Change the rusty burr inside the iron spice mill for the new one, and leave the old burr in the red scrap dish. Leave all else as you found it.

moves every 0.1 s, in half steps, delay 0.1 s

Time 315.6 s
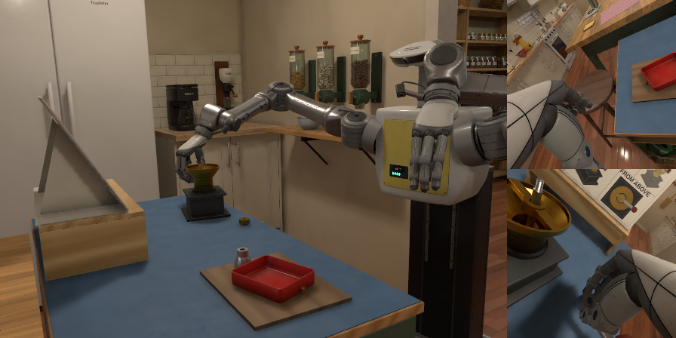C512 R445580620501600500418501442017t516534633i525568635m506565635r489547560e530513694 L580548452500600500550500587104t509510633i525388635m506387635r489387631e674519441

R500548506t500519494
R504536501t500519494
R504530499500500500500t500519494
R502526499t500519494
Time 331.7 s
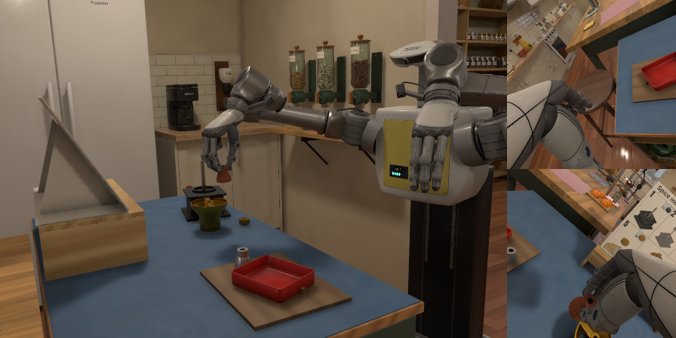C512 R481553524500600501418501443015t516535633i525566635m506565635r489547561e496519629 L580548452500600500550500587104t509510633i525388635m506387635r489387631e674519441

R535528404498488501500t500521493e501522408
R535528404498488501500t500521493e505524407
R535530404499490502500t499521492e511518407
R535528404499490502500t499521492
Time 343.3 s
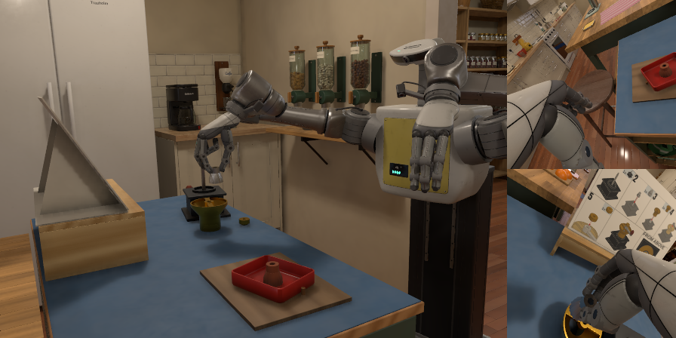C512 R473553537499600500402499479016t516535634i525567635m507567635r489546560e496520632 L580548452500600500550500587104t509510633i525388635m506387635r489387631e674519441

R472464606502508501500t499511497
R473462603502508501500t499511497
R473464603502508501500t499511497
R474464601500508500500t499511497
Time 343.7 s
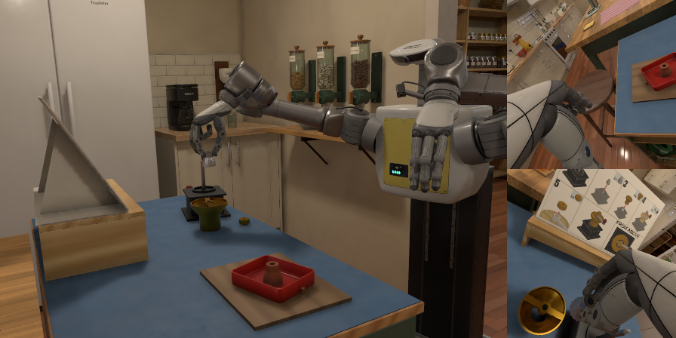C512 R467546560498600500401498484016t516535633i525566635m507567635r489546560e501516652 L580548452500600500550500587104t509510633i525388635m506387635r489387631e674519441

R474466601500508500500t499511497
R477476583502506501500t499511497
R485496556502504501500t499511496
R493506529502504501500t499511496
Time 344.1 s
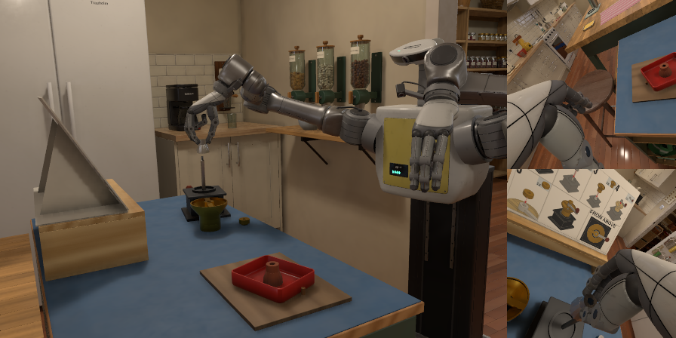C512 R461540580498600500401498489016t516535634i525566635m507567635r489546560e509513668 L580547452500600500550500587104t509510633i525388635m506387635r489387631e674519441

R498504512t499511496
Rt499511497
Rt499511497
Rt499511497
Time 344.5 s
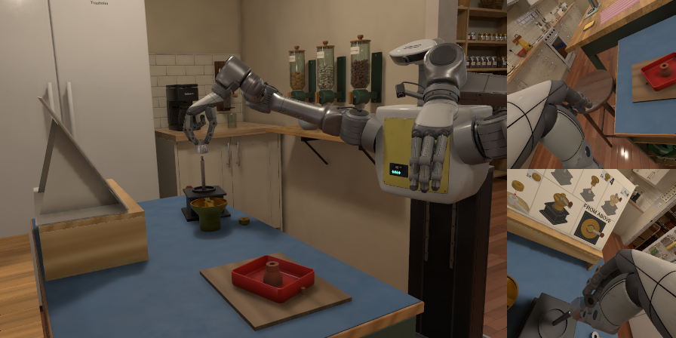C512 R460541584498600501400498491016t516535633i525566635m507567635r489546560e510513671 L580548452500600500550500587104t509510633i525388635m506387635r489387631e674519441

Rt499511497
Rt499511497
R505496497t499511497
Rt499511497
Rt499511497
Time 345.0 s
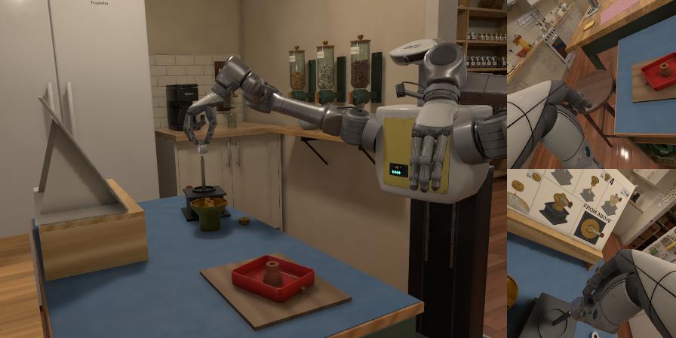C512 R460541584498600501400498491016t516535633i525566635m507567635r489546560e510513670 L580548452500600500550500587104t509510633i525388635m506387635r489387631e674519441

Rt499511497
R502498501t499511497
Rt499511497
R502502501498504501500t499511497
R504506501498510501500t499511497
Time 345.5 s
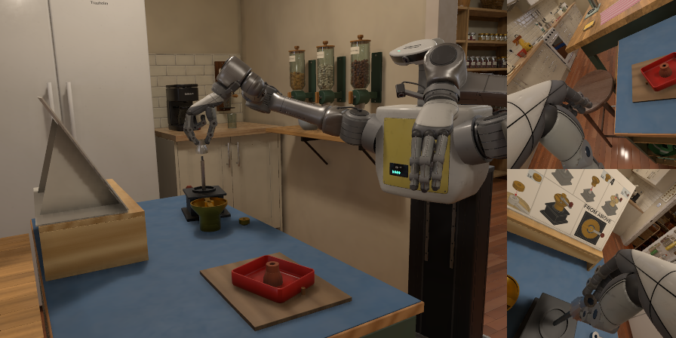C512 R460541584498600501400498491016t516535634i525566635m507567635r489546560e510513670 L580548452500600500550500587104t509510633i525388635m506387635r489387631e674519441

R504508501498508501500t499511496
R502508499t499511496
R502508501t498511497
R502510501t498511497
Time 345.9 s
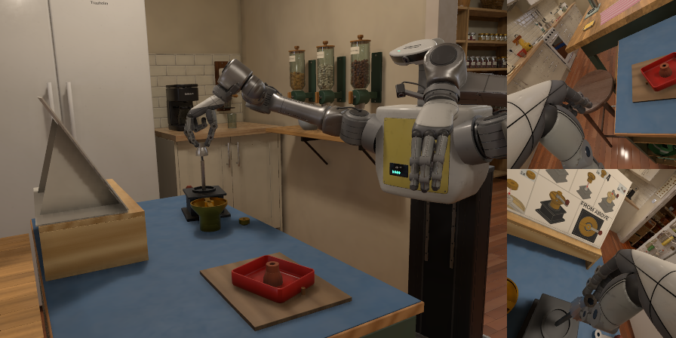C512 R460543584497600500400497496016t516535633i525566635m507567635r489546560e510514670 L580548452500600500550500587104t509510633i525388635m506387635r489387631e674519441

R502510501t498511497
R502508501t498511497
R504506501t498511497e500498500
R504508501t498511497e500498500
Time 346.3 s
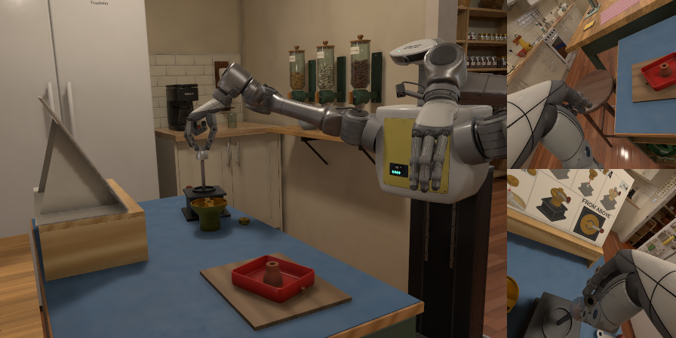C512 R460546584497600500400497496016t516535634i525566635m507567635r489546560e510515671 L580548452500600500550500587104t509510633i525388635m506387635r489387631e674519441

R504508501t498511496
R502508501t498511496
Rt498511497
R502498501t498511497
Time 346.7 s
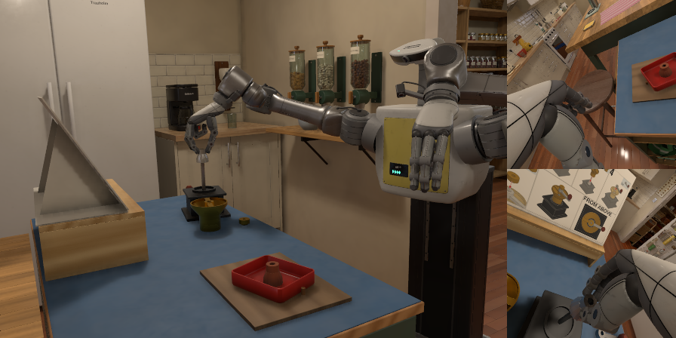C512 R460549584497600500400497496016t516535633i525566635m507567635r489546560e510514671 L580548452500600500550500587104t509510633i525388635m506387635r489387631e674519441

Rt498511497
Rt498511497
R504500501t498511497
R504514501t498511497
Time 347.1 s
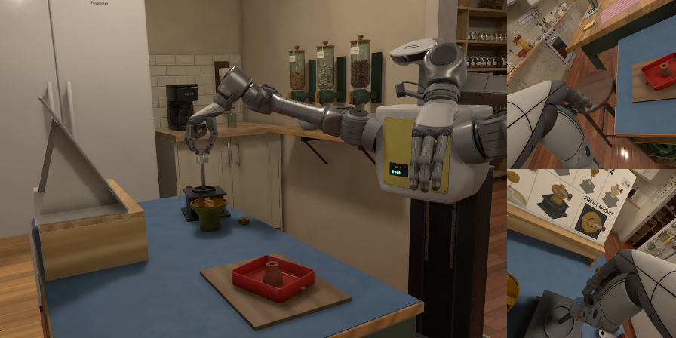C512 R460549584497600500400497496016t516535634i525566635m507567635r489546560e510515671 L580548452500600500550500587104t509510633i525388635m506387635r489387631e674519441

R502532501t498511497
R501546502t498511497
R502554501t498511497
R502556501t498511496
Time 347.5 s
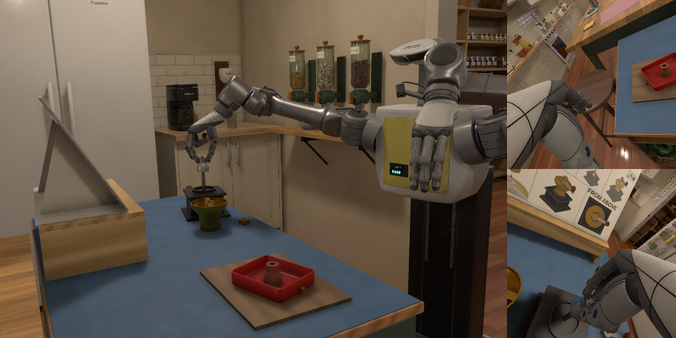C512 R460557584497600500400497496016t516535634i525566635m507567635r489546560e510516672 L580548452500600500550500587104t509510633i525388635m506387635r489387631e674519441

R502554501t498511496
R504544501t498511497
R504530501t498511497
R502522501t498511497
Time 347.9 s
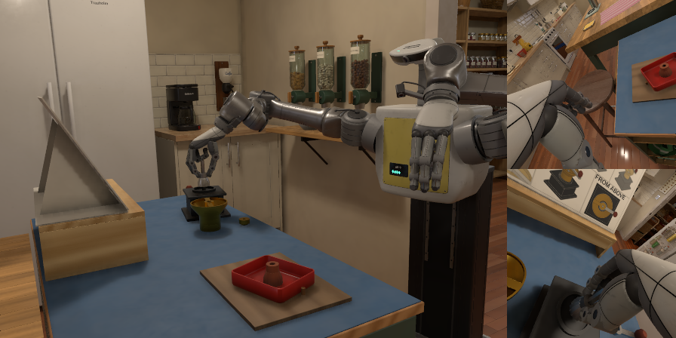C512 R460568584497600500400497496016t516535634i525566635m507567635r489546560e509520673 L580548452500600500550500587104t509510633i525388635m506387635r489387631e674519441

R502516501t498511497m500493497
R502508501t497511497
Rt497511497
Rt497511497
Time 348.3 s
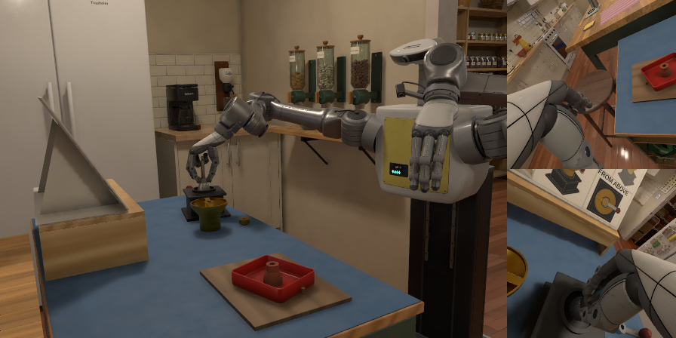C512 R460571584497600500400497496016t516535634i525566635m507567635r489546560e509521673 L580548452500600500550500587104t509510633i525388635m506387635r489387631e674519441

Rt497511496
R502498501t498508498i499496499m500495498
Rt499503499i500499499m500498499
R504498501500498500500t500499500i500501500m500501500
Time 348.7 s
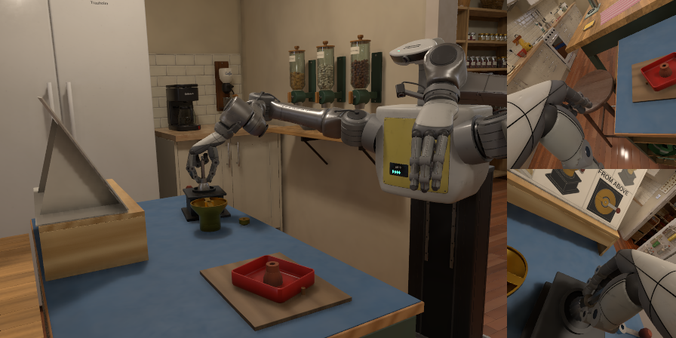C512 R460571584497600500400497496016t516535634i525566635m507567635r489546560e509521673 L580548452500600500550500587104t509510633i525388635m506387635r489387631e674519441

hold
R502494501500502500500t500499500i500501500m500501500
R502482501t500499500i500501500
R502464501t500497500i500503500m500503500
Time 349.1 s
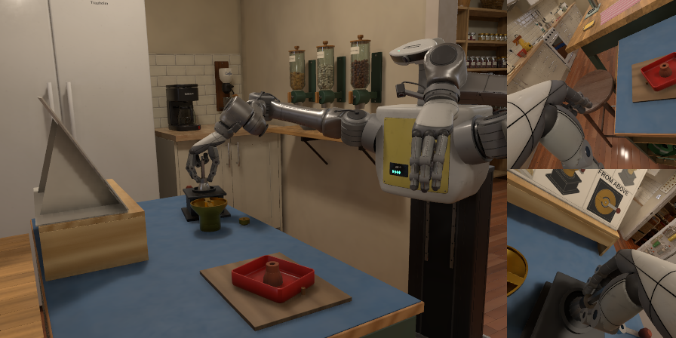C512 R460571584497600500400497496020t516533634i525568635m507569635r489546560e509521673 L580548452500600500550500587104t509510633i525388635m506387635r489387631e674519441

R502446501t499493500i500507500m500506500r500499503
R502434501t499493500m500506500r500498506e502474492
R502430501i500505500r500497507e501476490
R502430499t500499500i500501500m500500501r500498507
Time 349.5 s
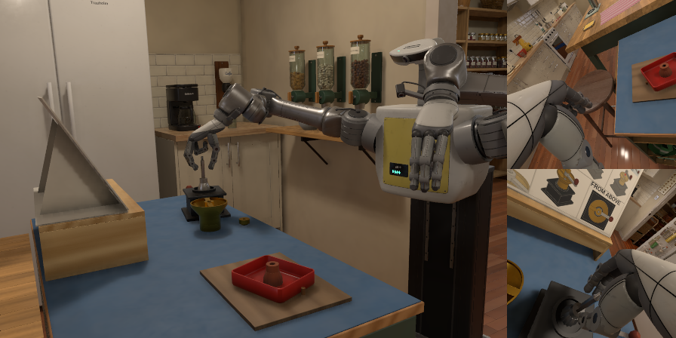C512 R460559584497600499400497496032t515527634i525575635m507575635r489545565e510518673 L580548452500600500550500587104t509510633i525388635m506387635r489387631e674519441

R505446485500496500500m500499500
R508468467500492500500r500500503
R512506439501488498500
R517542417501486498500
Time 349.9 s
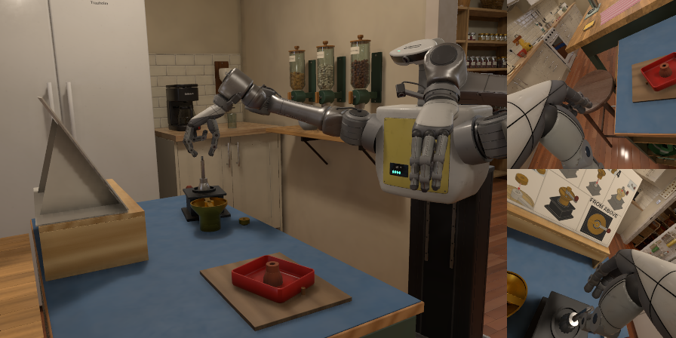C512 R461550579498600499400497492033t515526634i525575635m507574635r489543570e509515669 L580548452500600500550500587104t509510633i525388635m506387635r489387631e674519441

R518562407501486498500
R517562409501488498500
R518560412501488498500e468532426
R519556416500488500500e473530429
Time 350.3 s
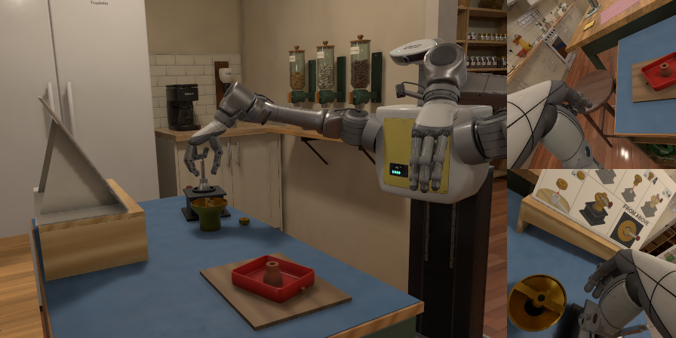C512 R464563559500600501402500483032t515526634i525575635m507574635r489543571e501522655 L580548452500600500550500587104t509510633i525388635m506387635r489387631e674519441

R516544434498490499500
R512532453498492499500
R507514477
R502502494
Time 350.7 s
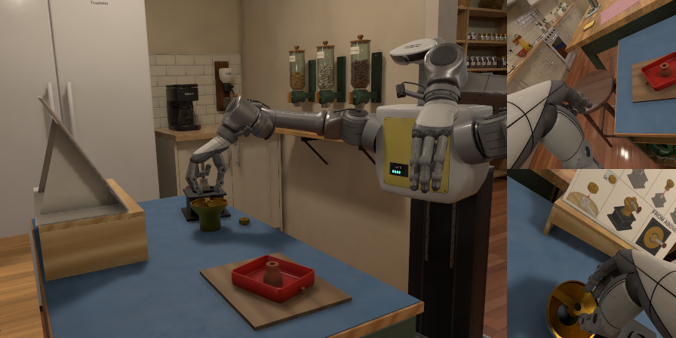C512 R467572546500600501403501476032t515526634i525575635m507574635r489543571e496527643 L580548452500600500550500587104t509510633i525388635m506387635r489387631e674518441

hold
hold
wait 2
R501498502
hold
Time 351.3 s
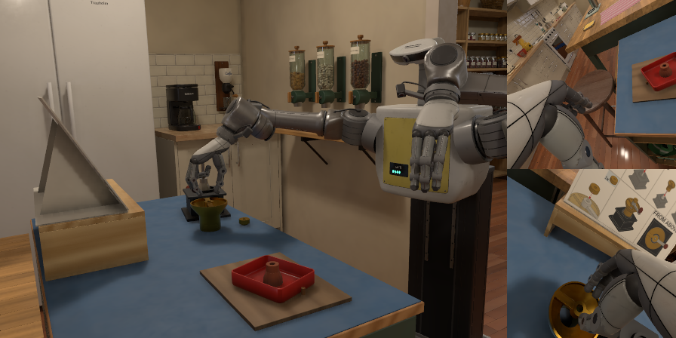C512 R467572546500600500403500476032t515526634i525575635m507574635r489543571e496528642 L580548452500600500550500587104t509510633i525388635m506387635r489387631e674518441

hold
hold
R502520501500502500500
R504540499
R504542499500502500500
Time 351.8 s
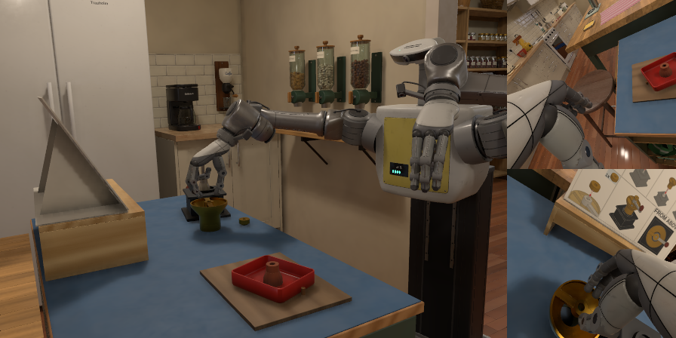C512 R467575546500600500403500477032t515526634i525575635m507574635r489543571e496528642 L581548452500600500550500587104t509510633i525388635m506387635r489387631e674518441

R502532501
R501518502
hold
hold
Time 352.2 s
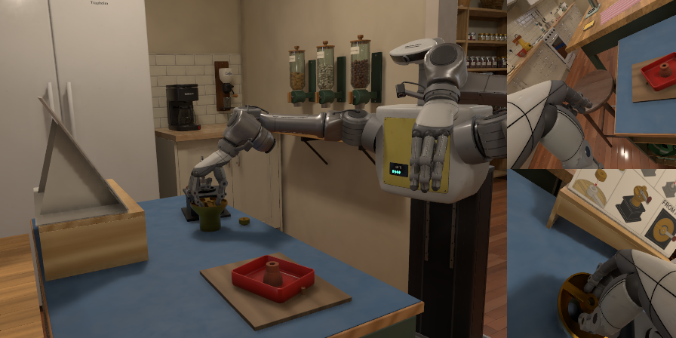C512 R467581546500600500403500477032t515526634i525575635m507574635r489543571e496532642 L580548452500600500550500587104t509510633i525388635m506387635r489387631e674518441

Rt500501500m500499500
Rt501504500i500496500m500495500
Rt501507500i500493500m500492500
Rt501509500i500490500m500496500
Rt500503500i500496500m500495500
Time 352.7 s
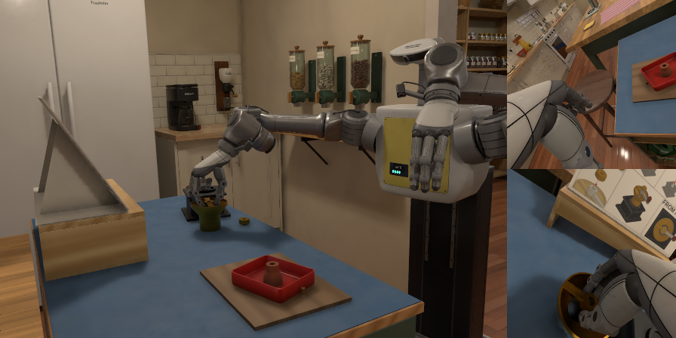C512 R467581546500600500403500477022t515531634i525570635m507569635r489543571e496532642 L580548452500600500550500587104t509510633i525388635m506387635r489387631e674518441

Rt500498500m499500500
Rt501509497i499496499m500495498r500500499
Rt502521493i499491497m499491496r500500497
Rt503528490i498487496m500487495
Rt503527491m499488495r500500497
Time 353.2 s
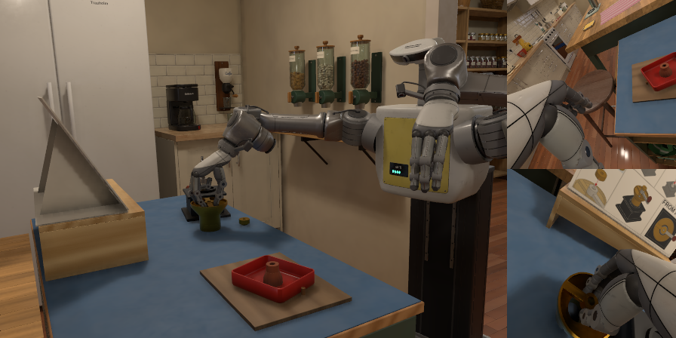C512 R467581546500600500403500477018t516533634i526567635m506567635r489543569e496532642 L580548452500600500550500587104t509510633i525388635m506387635r489387631e674518441

Rt502527491i498487496m500488495r500500497
R500492500t502523492i498489496m499489495r500500497
R499486502t501518494i498491497m500492497r500501497
R502478501t501519493i498490496m500491496r500501497
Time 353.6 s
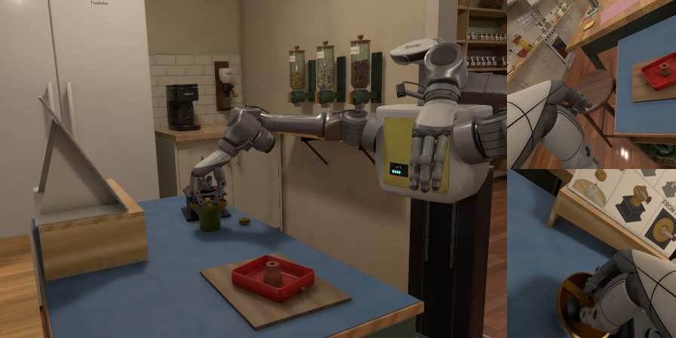C512 R467581546500600500403501477017t516534634i526567635m506566635r489543565e496532642 L580548452500600500550500587104t509510633i525388635m506387635r489387631e674518441

R504472501t502522492i498488496m500490496r500501497
R502476501t502524491i498486495m499488495r500501497
R502482501t502526490m499487494
Rt502525490r500501499
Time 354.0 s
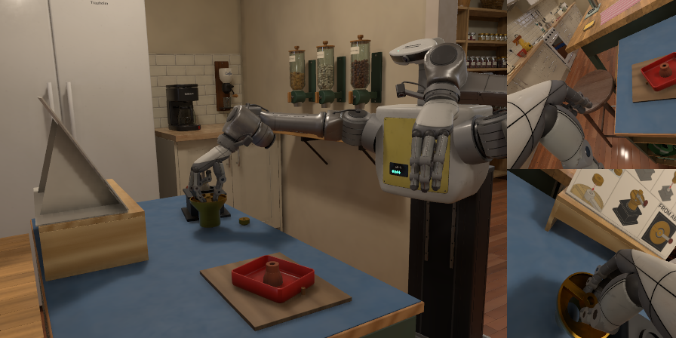C512 R467578546500600500403500477017t516534634i525568635m506566635r489545561e496531642 L580548452500600500550500587104t509510633i525388635m506387635r489387631e674518441

Rt502525490r500502499
R502492501t502525490
R501472502t502525491
R502448507500498500500t501525491
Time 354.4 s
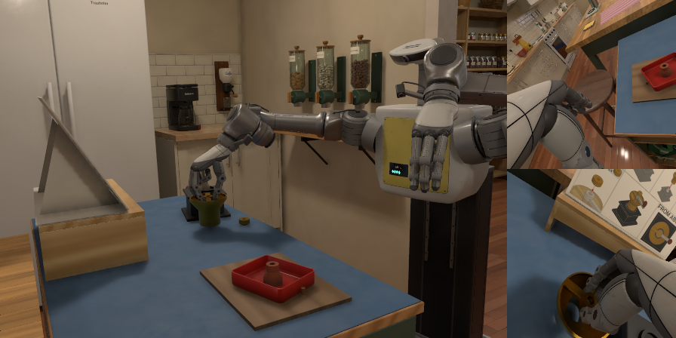C512 R467577546500600500403501477016t516535634i525568635m506566635r489547560e496531642 L580548452500600500550500587104t509510633i525388635m506387635r489387631e674518441

R499422523500496500500t501525490e509458517
R495406538500494500500t501525490
R493400552500494500500t501525490
R490402560500494500500t501525491
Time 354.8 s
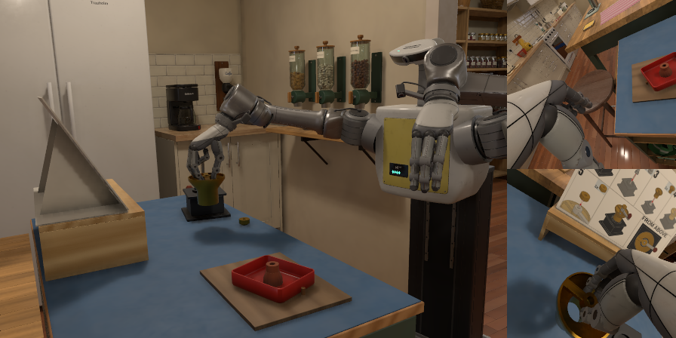C512 R466561551500600500403500474016t516535634i525568635m506566635r489547560e498523646 L580548452500600500550500587104t509510633i525388635m506387635r489387631e674519441

R490404562500492500500t501525491
R490404562502492501500t501525491
R491404564502494501500t501525491
R490406566499494502500t501525490
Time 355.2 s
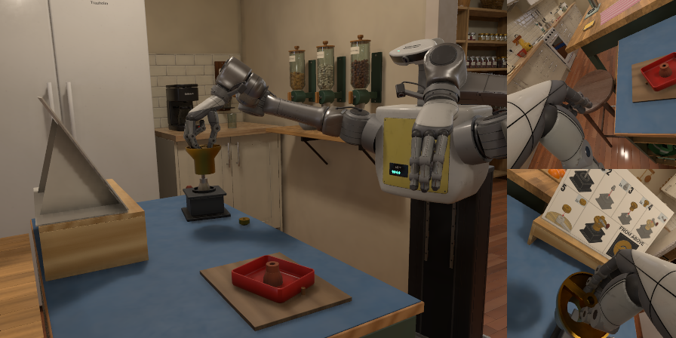C512 R463541564500600501405501469017t516534634i525568635m506566635r489547560e503515657 L580548452500600500550500587104t509510633i525388635m506387635r489387631e674519441

R489428578499494502500t501525490e531474549
R487458584500494500500t501525490e534484559
R490488568500496500500t501525491e529494549
R494510542500496500500t501525491i498485495
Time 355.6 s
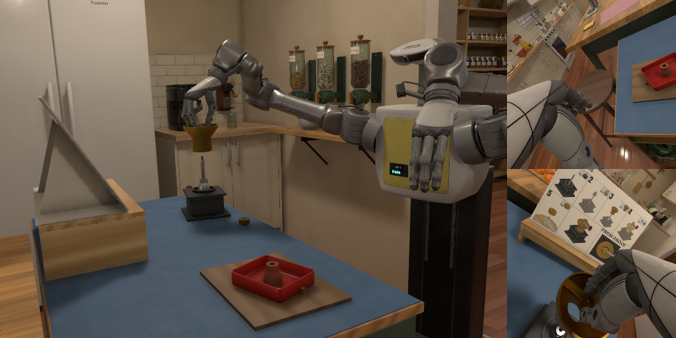C512 R460529581500600500406500465016t516535634i525568635m506566635r489547560e510510669 L580547452500600500550500587104t509510633i525388635m506387635r489387631e674518441

R499512516t500525491
Rt500525491
Rt500525491
Rt500525491
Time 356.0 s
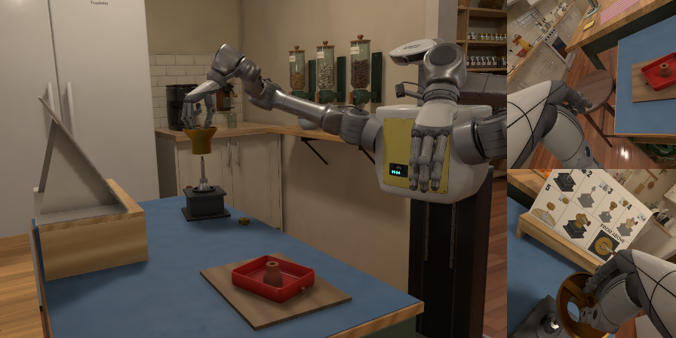C512 R459532584500600500407500463017t516534634i526567635m507566635r489547560e513510674 L580548452500600500550500587104t509510633i525388635m506387635r489387631e674519441

Rt500525490m500488495
Rt500525490
Rt500525490
Rt500525491
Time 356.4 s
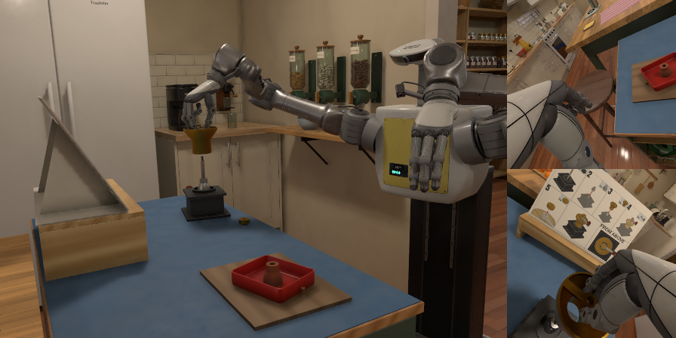C512 R460532584500600500407500463017t516534634i526567635m507566635r489547560e513510674 L580548452500600500550500587104t509510633i525388635m506387635r489387631e674519441

Rt500525491m499488494
Rt500525491
Rt500525491
Rt500525491
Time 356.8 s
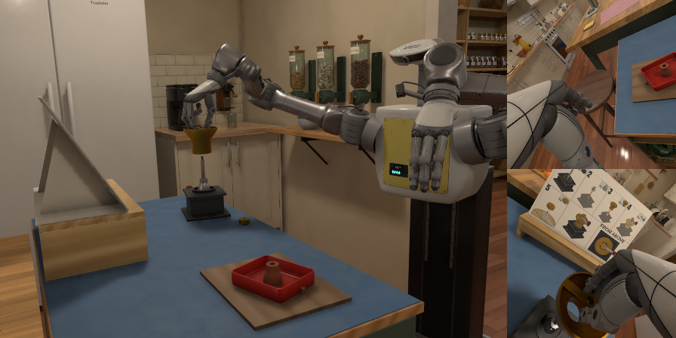C512 R460532584500600500407500463017t516534634i526567635m507566635r489547560e513510674 L580548452500600500550500587104t509510633i525388635m506387635r489387631e674519441

R504504501500502500500t500525491
R504524501502506501500t500525491
R504544501t500525491
R504556501500504500500t500525491
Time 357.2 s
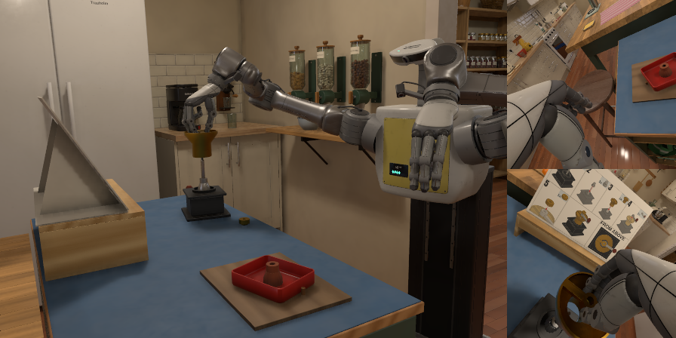C512 R460536584500600501406500466017t516534634i526567635m507566635r489547560e513511674 L580548452500600500550500587104t509510633i525388635m506387635r489387631e674519441

R504554501t500525491
R504546501t500525491
R504534501t500525491
R504524499t500525491
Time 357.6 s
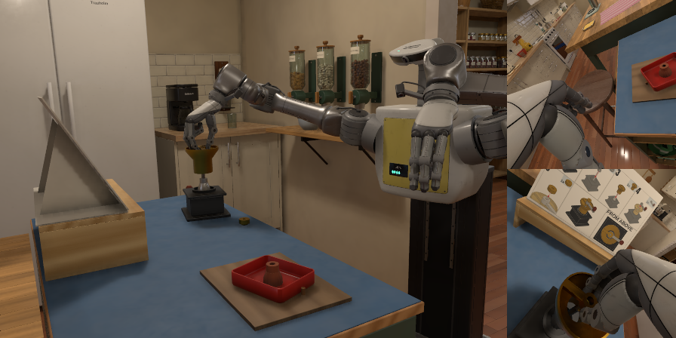C512 R460548584500600501406500467017t516534634i526567635m507566635r489547560e514513676 L580548452500600500550500587104t509510633i525388635m506387635r489387631e674519441

R504512499t500525491
R502502501t500525491
Rt500525491
Rt500525491
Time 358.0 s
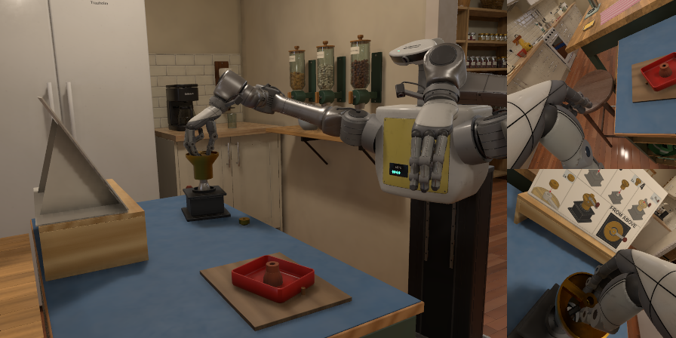C512 R460552584500600501406500467017t516534634i526567635m507566635r489547560e514515677 L580548452500600500550500587104t509510633i525388635m506387635r489387631e674519441

Rt500525491
R504502499t500525491
R504520499t500525491
R504532501t500525491
R502530501t500525491
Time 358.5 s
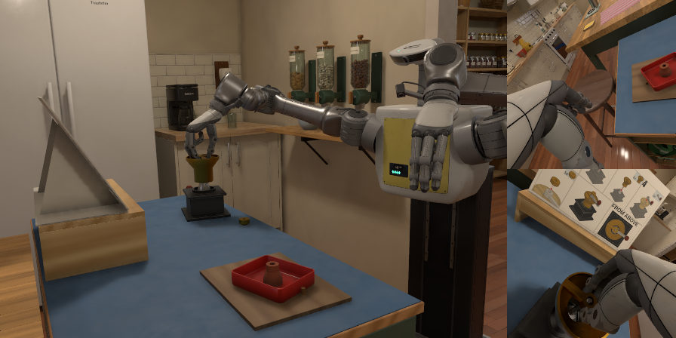C512 R460555584500600501406500467017t516534634i526567635m507566635r489547560e514515677 L580548452500600500550500587104t509510633i525388635m506387635r489387631e674519441

R502524501t500525491
R504518501t500525491
R504510501t500525491
Rt500525491
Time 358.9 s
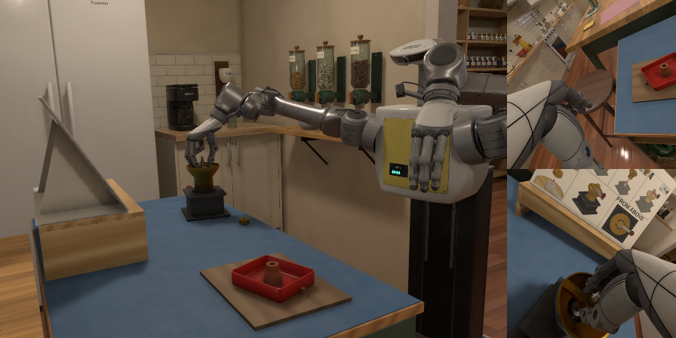C512 R460562584500600501406500467017t516534634i526567635m507566635r489547560e514517678 L580548452500600500550500587104t509510633i525388635m506387635r489387631e674519441

Rt500525491
Rt500525491
Rt500525491
R504496499t500513496i499493498m499494498
R504496499499498502500t500499500i500499500m500499500
Ri500501500m500501500
R502496501500500500500
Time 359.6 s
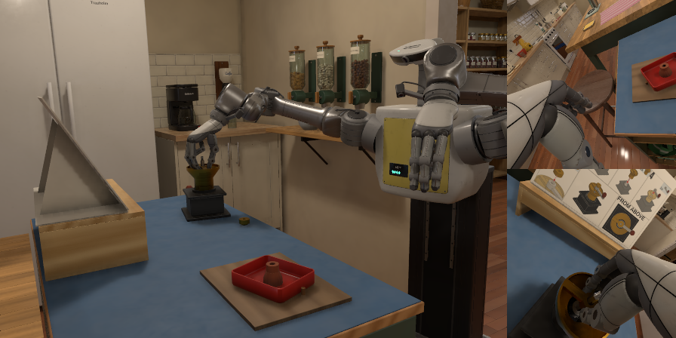C512 R460562584499600501406500466018t516533634i526568636m507567635r489547560e514517678 L580548452500600500550500587104t509510633i525388635m506387635r489387631e674519441

R502490501t500500499i500501500m500501500
R502476501i500501500m500501500
R502456501t499496500i500505500m500505500
R502440501t499493501i500507500m500508500r500498505
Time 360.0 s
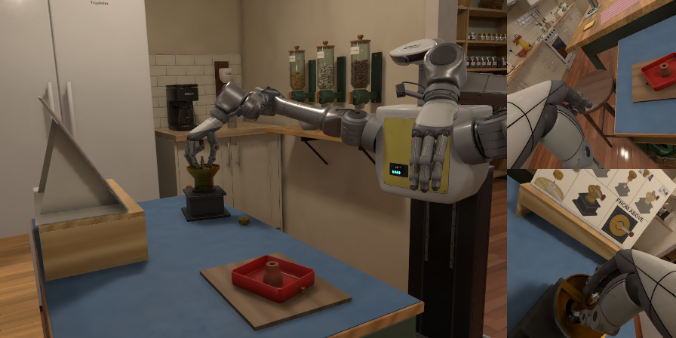C512 R460560584499600501406500466021t515531634i526569636m507568636r489547560e514517678 L580548452500600500550500587104t509510633i525388635m506387635r489387631e674519441

R498438512500498500500t499494501
R490448534500494500500t500497500r500499506
R478476558500488500500i499501500r500499506
R471514575500484500500r500499505
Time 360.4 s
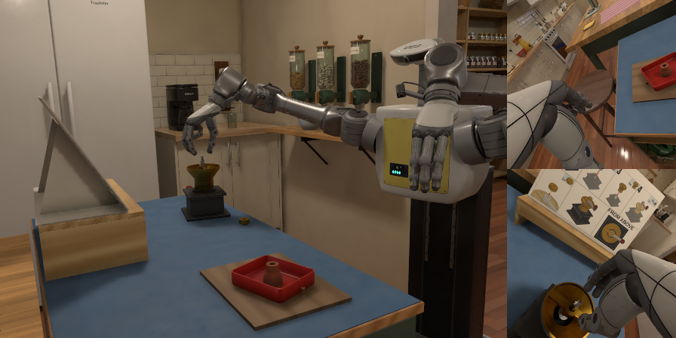C512 R459548587500600501407500464035t514525634i526576636m507576636r489545565e516514679 L580548452500600500550500587104t509510633i525388635m506387635r489387631e674519441

R469550581500484500500r500499504
R472572573500484500500
R474584565500484500500
R477588562500486500500
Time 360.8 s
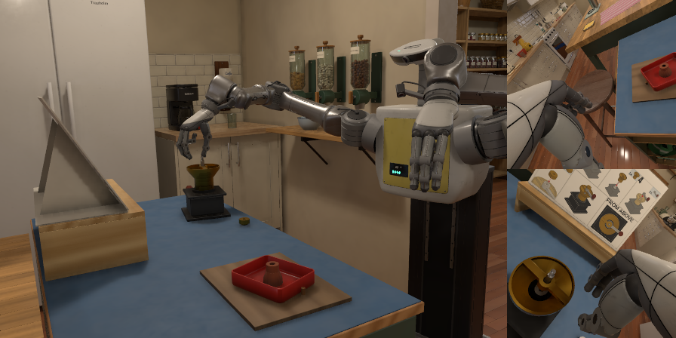C512 R452557603500600501412500453035t514525634i525576636m507576636r489544571e525512689 L580547452500600500550500587104t509510633i525388635m506387635r489387631e674519441

R479584563500486500500
R479580561500486500500
R480570552499486502500
R486552538499490502500
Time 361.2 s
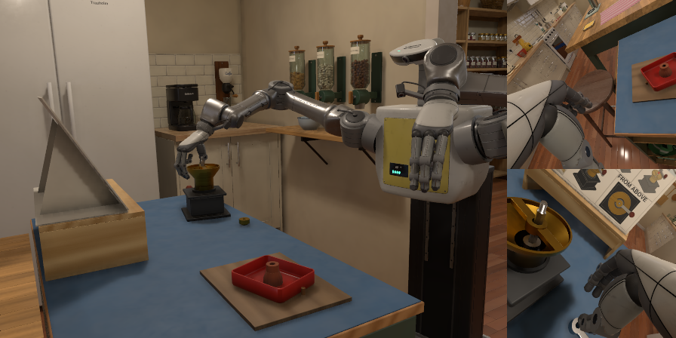C512 R447576616500600501417501444035t514525634i525576636m507576636r489544571e529512693 L580548452500600500550500587104t509510633i525388635m506387635r489387631e674519441

R493530523
R499512510500498500500
hold
hold
